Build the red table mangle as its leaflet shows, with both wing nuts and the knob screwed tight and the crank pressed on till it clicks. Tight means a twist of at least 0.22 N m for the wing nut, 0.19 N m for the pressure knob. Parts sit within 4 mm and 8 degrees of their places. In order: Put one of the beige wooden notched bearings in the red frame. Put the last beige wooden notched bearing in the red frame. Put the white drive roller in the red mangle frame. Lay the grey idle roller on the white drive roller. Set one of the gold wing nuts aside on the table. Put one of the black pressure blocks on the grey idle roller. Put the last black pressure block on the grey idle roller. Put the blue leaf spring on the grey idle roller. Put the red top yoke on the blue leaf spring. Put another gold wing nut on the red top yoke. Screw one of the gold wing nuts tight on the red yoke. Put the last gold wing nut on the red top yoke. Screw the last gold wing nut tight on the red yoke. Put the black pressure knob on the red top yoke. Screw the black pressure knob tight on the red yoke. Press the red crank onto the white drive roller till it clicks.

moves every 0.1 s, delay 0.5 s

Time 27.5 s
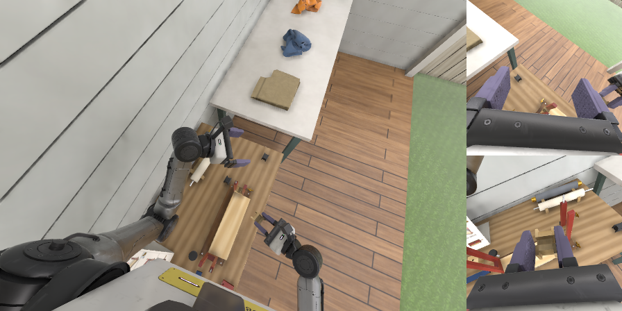C568 R524659254431539561566500575031e553647147 L509623307587547517519500402094e436657250

hold
hold
hold
R494501491500497500500
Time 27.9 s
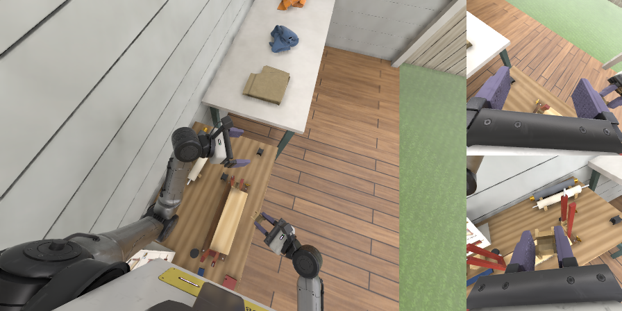C568 R524659254431539561566500575031e551647145 L509623307587547517519500402094e437657250

R488502480500495500500
R481503468500492500500
R476504460500490500500
R473504456500489500500
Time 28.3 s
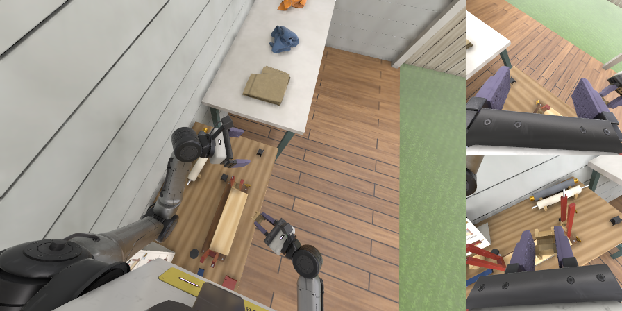C568 R524659254431539561566500575031e552647145 L509623308587547517519500402094e437657250

R473504454500489501500
R473505454500489501500
R473505454500489500500e502476475
R474504456500489500500e501477478
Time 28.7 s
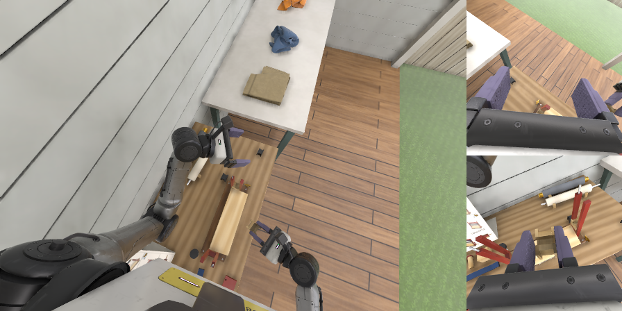C568 R519660245426539555560500580031e552643139 L509623308587547517519500402094e437657250

R475504459500489500500
R481503467499491500500
R487503477499494500500
R493501488500497500500
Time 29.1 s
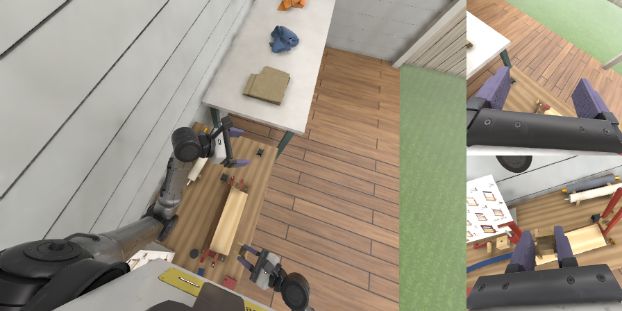C568 R507662225418539543547500588031e555633127 L509623308587547517519500402094e436657250

hold
R500500500
hold
hold
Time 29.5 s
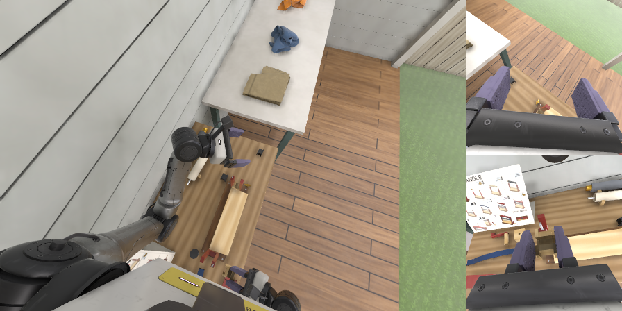C568 R499663210413539531534500594031e556625119 L509623307587547517519500402094e437657250

hold
hold
R501500501
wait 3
R489501504
R477502509
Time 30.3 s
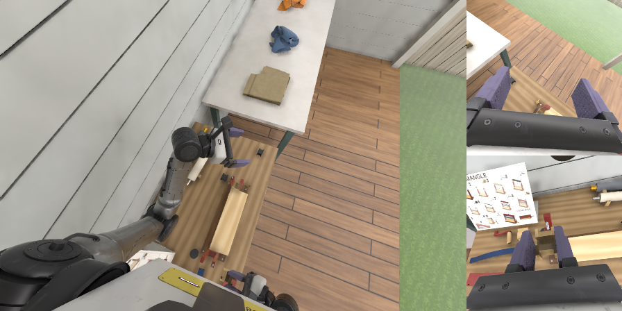C568 R497664208413539530533500595031e556623117 L509623307587547517519500402094e437657250

R463502514
R459503515
R465507513
R475512510500499500500
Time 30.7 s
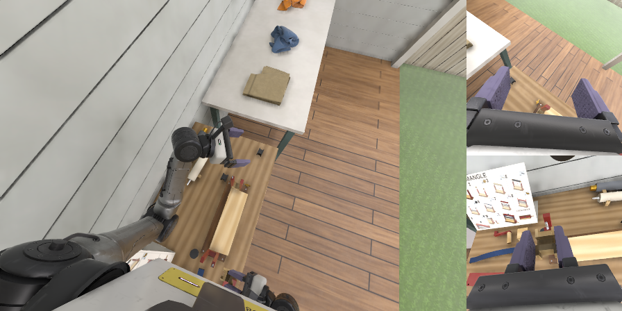C568 R497664208413539530533500595031e556623118 L509623307587547517519500402094e437657250

R488516505
R496518501
R500516499
R501513499
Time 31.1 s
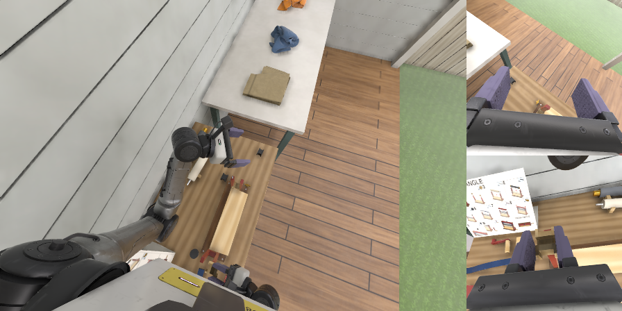C568 R482665213413539530533500595031e544628121 L509623308587547517519500402094e437657250

R501511500
R501510500e498501502
R500506500e497500501
R500503500
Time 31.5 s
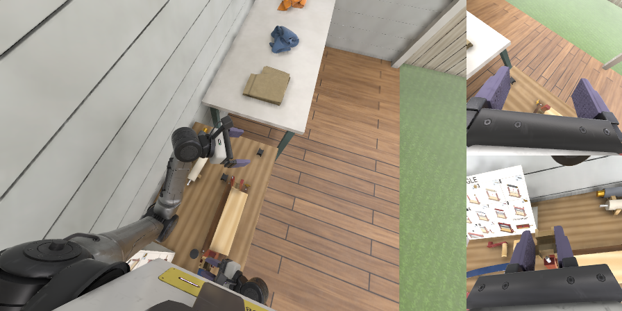C568 R477672215413539529532500595031e539632125 L509623308587547517519500402094e437657250

hold
hold
R500510500
R500520500
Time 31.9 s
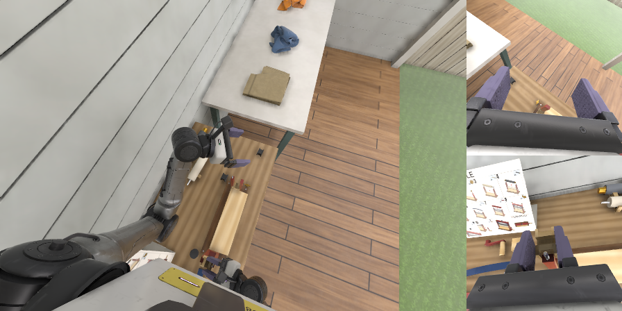C568 R478676215413539529532500595031e540634127 L509623307587547517519500402094e437657250

R500528500
R500531500
R500532500
R500532500
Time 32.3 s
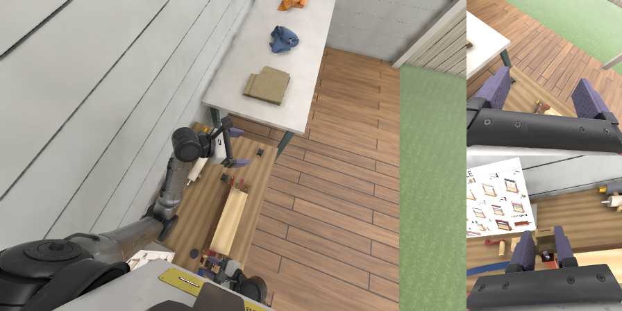C568 R478677215413539529532500595031e539634127 L509623307587547517519500402094e436657250

R500532500
R501533500
R501532500
R500531500
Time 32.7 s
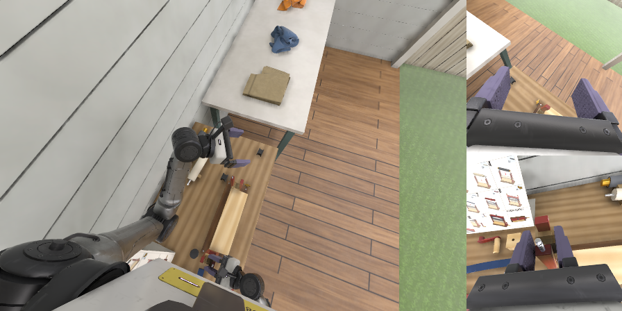C568 R478689215413539529532500595031e541637130 L509623307587547517519500402094e436657250

R500525500
R500519500
R501514500
R500511500
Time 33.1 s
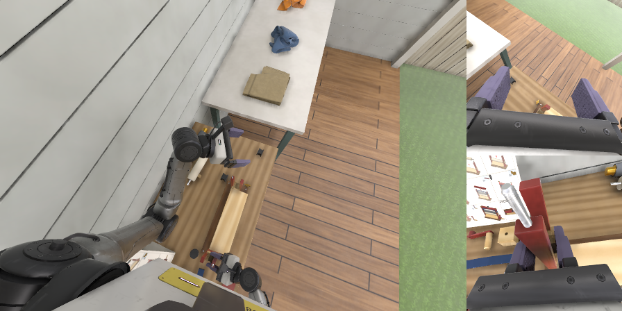C568 R478703215413539529532500595031e541641136 L509623307587547517519500402094e437657250

R500506500
hold
hold
R500500500500500500523
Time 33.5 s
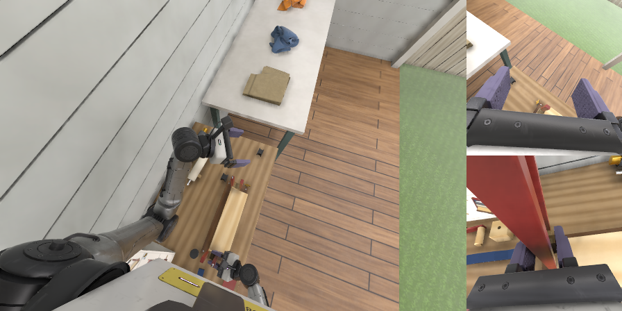C568 R478713215413539529532500595031e541644141 L509623307587547517519500402094e436657250

hold
hold
hold
hold
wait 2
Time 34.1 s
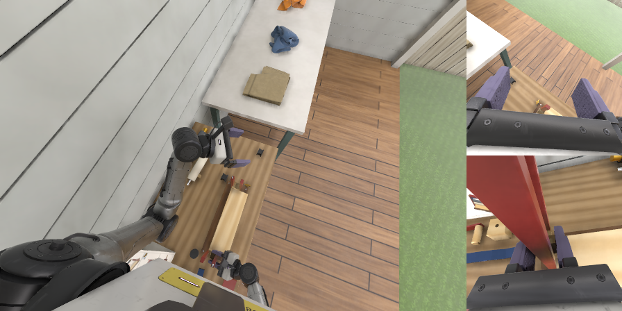C568 R478715215413539529532500595031e540645142 L509623307587547517519500402094e436657250

hold
R506498498
R516496495
R529493491
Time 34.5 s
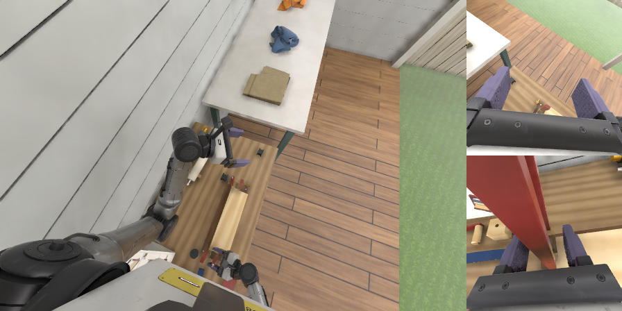C568 R478715215413539529532500595054e540645142 L509623307587547517519500402094e436657250

R539490488
R545484495500503499500
R546479508500507498500
R544475519499510499500e515490488
R542474524499511499500
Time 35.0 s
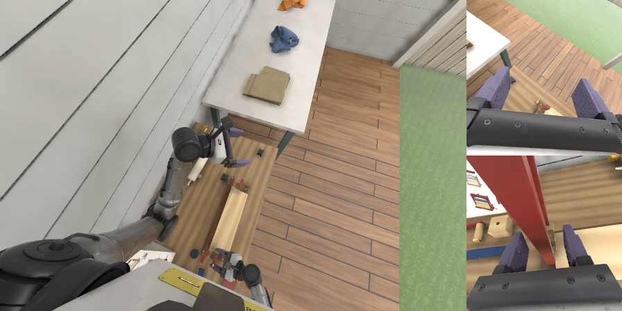C568 R482714214413539529532500595054e542645141 L509623308587547517519500402094e437657250

R541474524499511498500
R542474524499510498500
R543474525499510499500
R542474525499511499500
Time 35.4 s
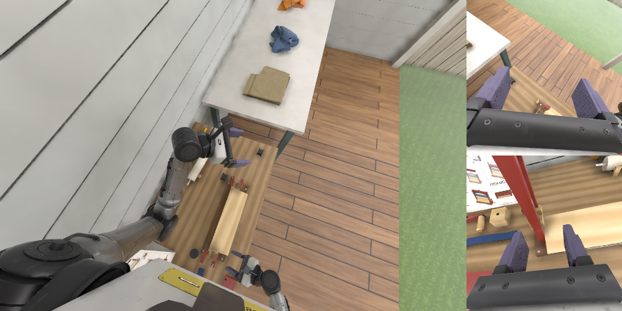C568 R500706214416541535538500593054e553640134 L509623307587547517519500402094e436657250

R542474524499511498500
R542474523499511498500
R543474524500510499500
R542474525499510499500
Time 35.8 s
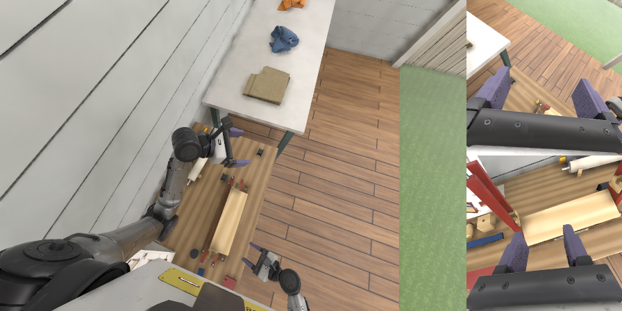C568 R518695225423543546551500586054e559637131 L509623307587547517519500402094e436657250

R542473525499511498500e511503507
R542474523499511498500e510503508
R542474523499511499500
R543474524499510499500
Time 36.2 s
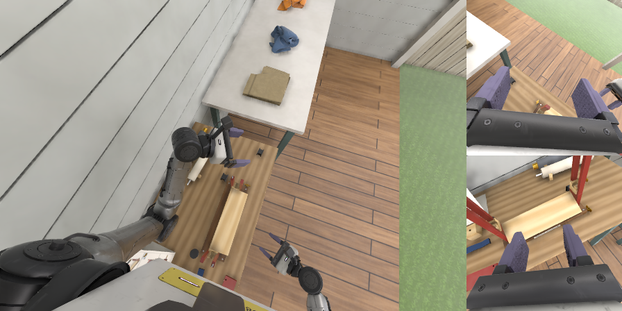C568 R536684235432546557564500577054e566635131 L509623307587547517519500402094e436657250

R543474524498510499500
R543473523498511499500
R542474523499511499500
R540475522499510498500
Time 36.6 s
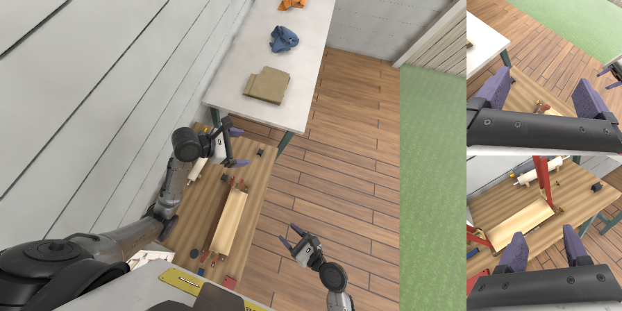C568 R554673245442548566575500566054e571636134 L509623307587547517519500402094e437657250

R535479519499509499500
R527484515499507499500
R516490509499504500500
R507495504
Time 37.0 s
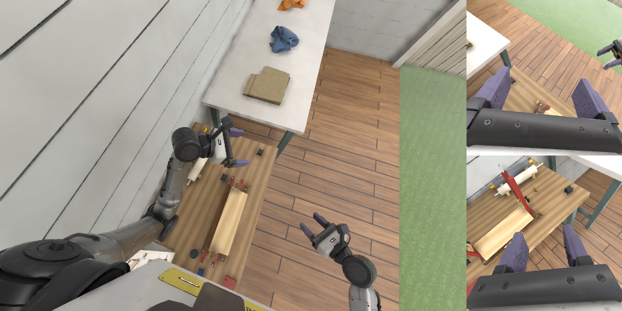C568 R572662255453551572584501554054e579638140 L509623308587547517519500402094e436657250

hold
hold
hold
hold
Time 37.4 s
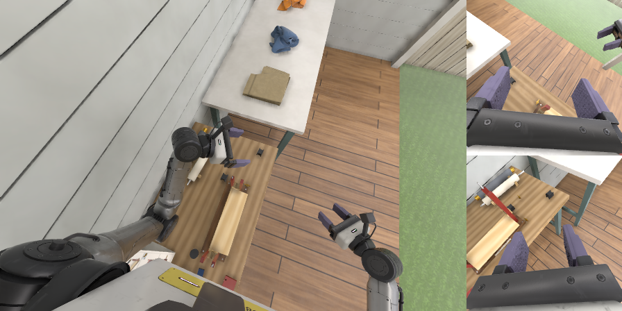C568 R585654263462553576590500544054e586639147 L509623308587547517519500402094e436657250

B502500502
B507500509
B513500518
B521499528
B528499538
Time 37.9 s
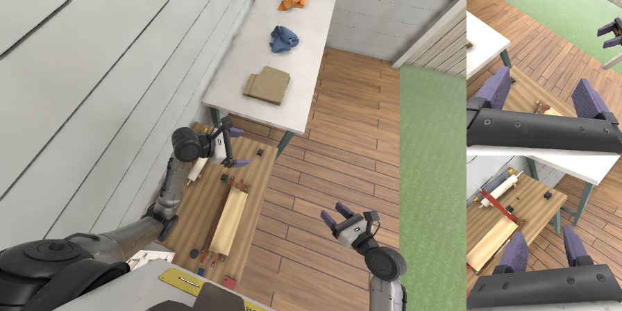C568 R586653263463553576590500544054e587639149 L509623308587547517519500402094e437657250

B535499547
B541497555
B547494562
B553492568
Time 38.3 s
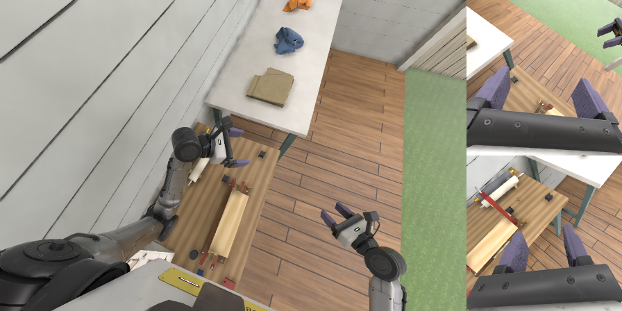C568 R585653263463553576590500544054e586639147 L509623307587547517519500402094e437657249

B558489573
R500500501 B561484578
B562480581
B563476583
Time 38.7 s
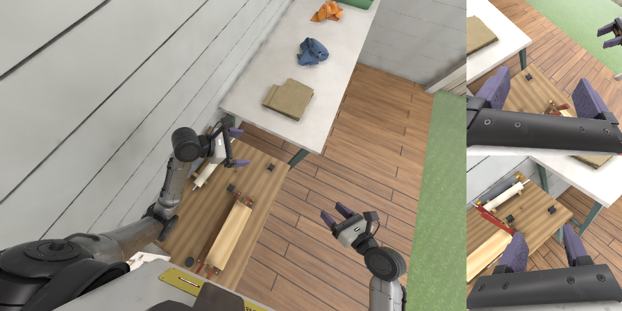C568 R585653263463553576590500544054e584639144 L509623307587547517519500402094e436657249

B563472584
B561468583
B557465582
B552464580
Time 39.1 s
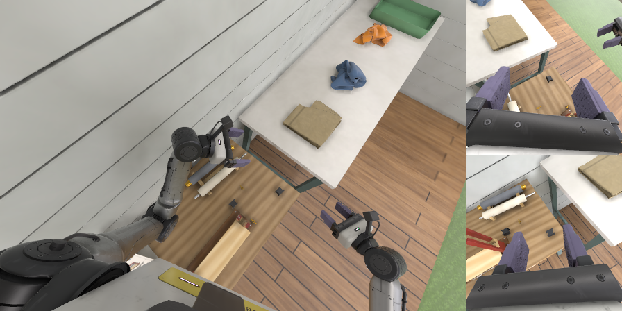C568 R586653263463553576590500544054e583639143 L509623308587547517519500402094e436657249

B547463576
B541463571
B536465565
B530468557
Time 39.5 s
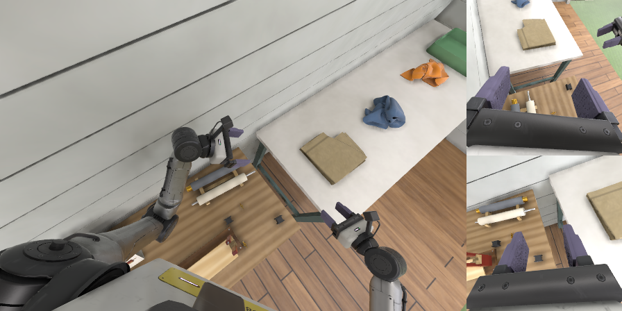C568 R586653263463553576590500544054e587639149 L509623308587547517519500402094e436657250

B523471549
B518476541
B514482532
B509487523
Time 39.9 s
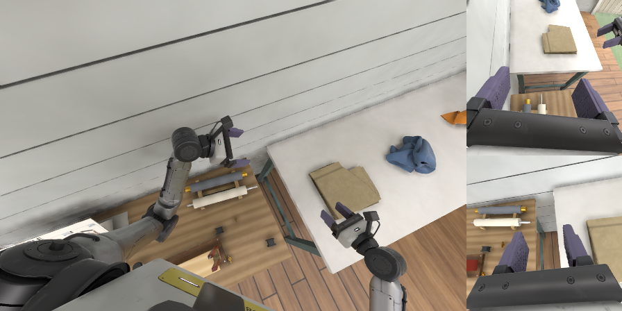C568 R586653263463553576590500544054e583639145 L509623307587547517519500402094e435657250

B504492513
hold
hold
hold
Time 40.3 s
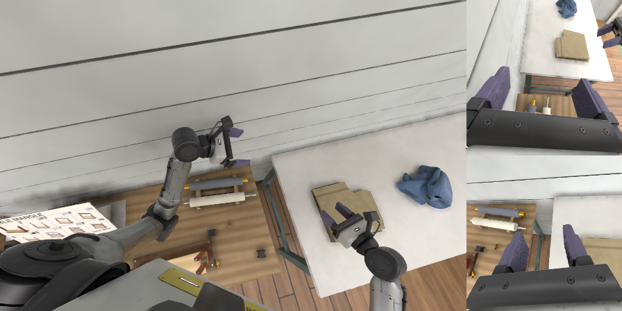C568 R586653263463553576590500544054e585639147 L509623307587547517519500402094e436657250

hold
hold
hold
L494509497500500501476
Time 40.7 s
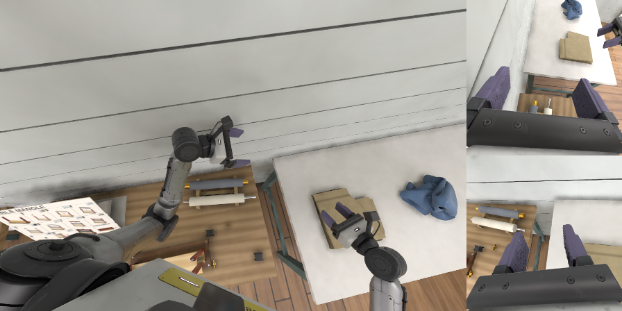C568 R586653263463553576590500544054e587639149 L509623307587547517519500402094e437657250

L488520494
L483533490499500502500
L482542488499500502500
L484548486500501502500
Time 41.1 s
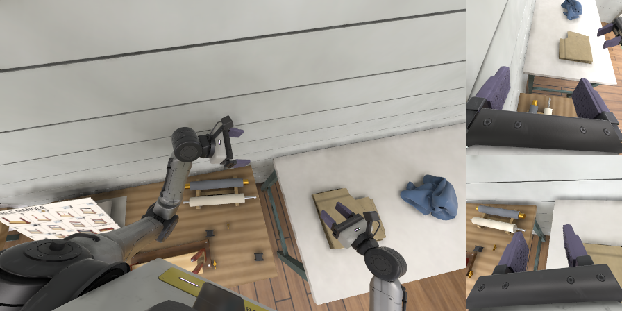C568 R586653263463553576590500544054e587639148 L509623308587547517519500402094e436657250

L488550485500502503500
L490551485
L491551486500501503500
L491552485499502503500
